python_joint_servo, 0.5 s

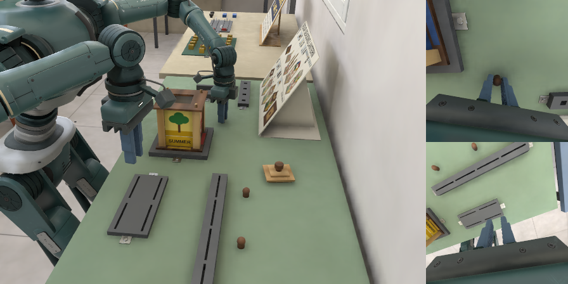R joints 122 78 -104 122 -75 101 55, 346 -334 215, 0 0 -100, -18 -98 0, 18. L joints 98 44 -117 98 -87 68 37, 470 225 19, -1 1 -100, 26 97 0, 18. Torso joints 404. Base. Camera 564 -963 621, -9 86 -51, 99 11 1
right.servo_j([2.136, 1.361, -1.823, 2.133, -1.311, 1.760, 0.959])
right.gripper.move(0.018)
left.servo_j([1.702, 0.764, -2.047, 1.708, -1.524, 1.184, 0.652])
left.gripper.move(0.018)
torso.move(0.404)
base.move(0.000, 0.000, 0.000)

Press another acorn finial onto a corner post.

left.servo_j([1.726, 0.773, -2.035, 1.721, -1.508, 1.211, 0.650])
left.gripper.move(0.000)
